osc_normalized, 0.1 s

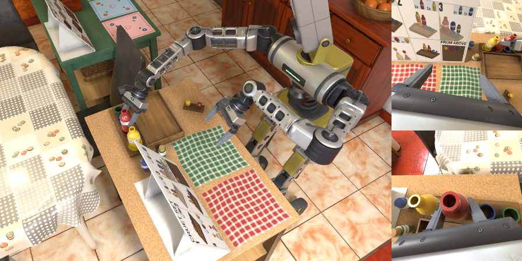R 674 -351 97, 63 13 -77, 19 -98 0, 50. L 468 -4 255, 62 -17 -77, -26 -97 0, 110. Base. Camera 933 584 1181, -34 -52 -78, -84 55 0

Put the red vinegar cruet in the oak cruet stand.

[0.002, -0.002, -0.035, 0.000, 0.000, 0.000, 0.26, 0.000, 0.000, 0.000, 0.000, 0.000, 0.000, -1.00, 0.000, 0.000, 0.000]
